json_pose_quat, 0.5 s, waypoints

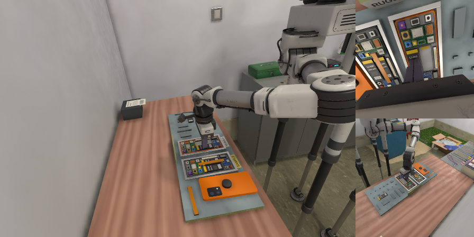R 619 59 36, 0 0 -100, 0 -100 0, 0. Base. Camera 750 642 544, -5 -85 -53, -99 12 -11
{"arm": {"position": [0.619, 0.059, 0.036], "rotation": [0.000, 1.000, 0.002, 0.002], "gripper": 0.000}, "base": [0.000, 0.000, 0.000]}

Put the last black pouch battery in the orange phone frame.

{"arm": {"position": [0.620, 0.048, 0.049], "rotation": [0.000, 1.000, 0.002, 0.003], "gripper": 0.041}}
